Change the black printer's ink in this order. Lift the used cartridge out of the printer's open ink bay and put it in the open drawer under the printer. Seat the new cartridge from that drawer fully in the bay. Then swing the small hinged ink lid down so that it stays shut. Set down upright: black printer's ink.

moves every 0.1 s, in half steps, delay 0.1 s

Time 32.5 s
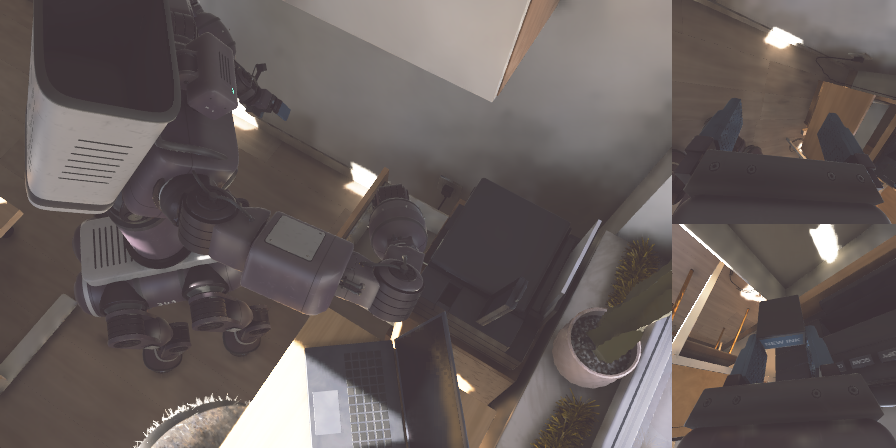C564 R542874413515595473588500548049e529784352 L454897536552585504579454458094e383802582

hold
hold
R500498500 L500498500
R504486502e492498494 L504490500499500497500e495492497
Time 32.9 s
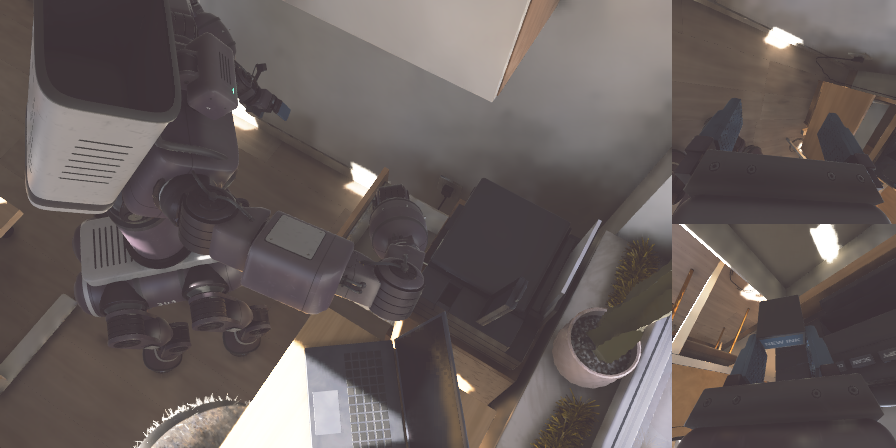C564 R542874413515595473588500548049e529784353 L454897536552585504579454458094e383802582

R505464503501500498500e478488490 L508472502e489482495
R505444503502500496500e466472489 L508454502502500496500e484468492
R502438501502500496500e461462493 L504444502501500498500e481460493
R500442500e462460496 L502444501e483454494
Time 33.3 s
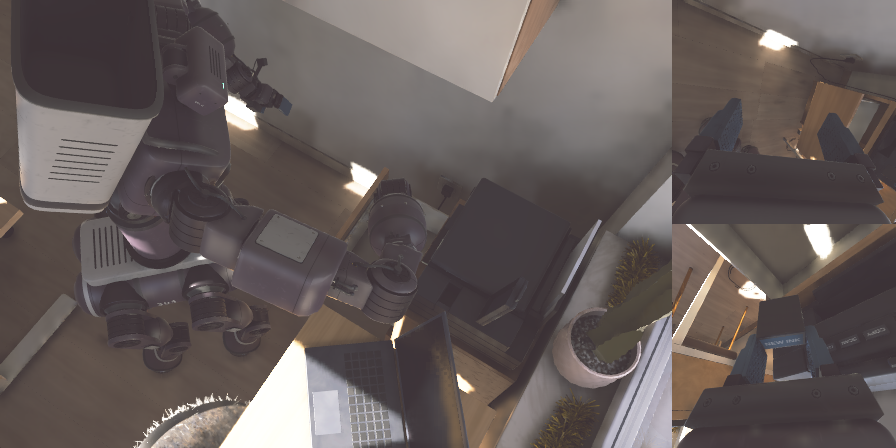C564 R543863413517595473588498547049e523778350 L456888536554584504577452458094e381796581

R500452500e466460502 L500450500500500500500e486458496
R500458500500500500500e468462507 L500458500e487462494
R497462501e468462507 L497460501e487464494
R497462501e468462507 L497458501499500502500e487462494
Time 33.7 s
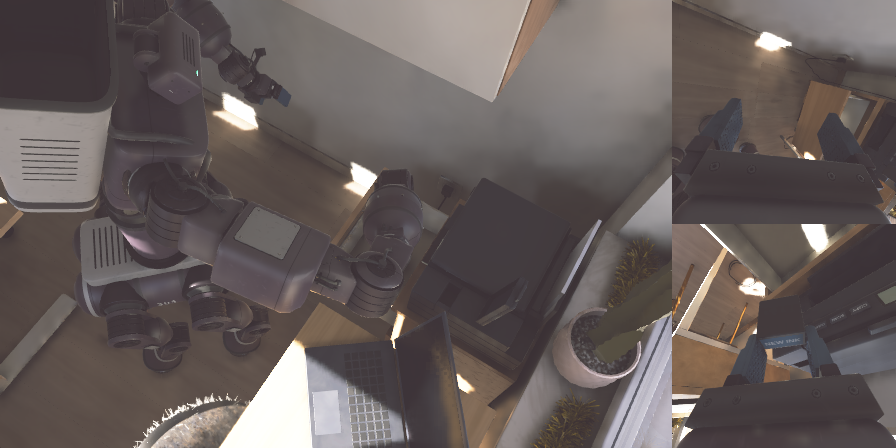C564 R543853413517595473588498548049e516770351 L456878536554584505577452458094e378788580

R497464501e467464509 L496460498e490464493
R498466499499500502500e466466511 L495464497499500502500e490466493
R496474498e467470514 L495470497499500502500e491468491
R494486499499500502500e469478514 L492480498498500504500e492474490
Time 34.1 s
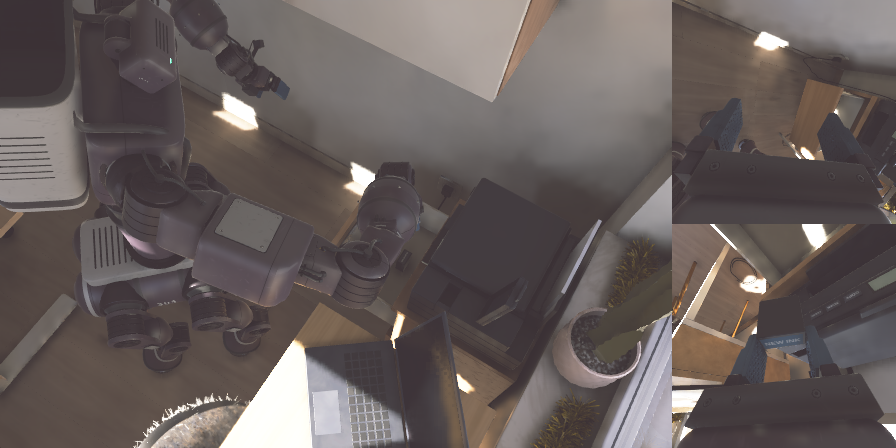C564 R543846413516595473588499547049e509762353 L455870536553584504578453458094e375781579

R494500499499500502500e480496510 L492494498
R497506501
R500506500 L498504499501500503500
R503496499500500500500
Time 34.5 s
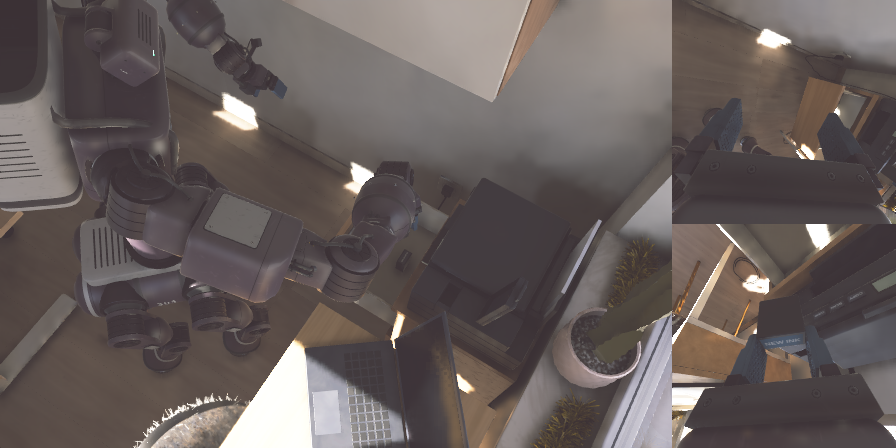C564 R542847413515595472588500547049e507763355 L454870536552586504579454458094e375779577

hold
R501496498500498500500
R503492488500490500500
R504486473500482500500
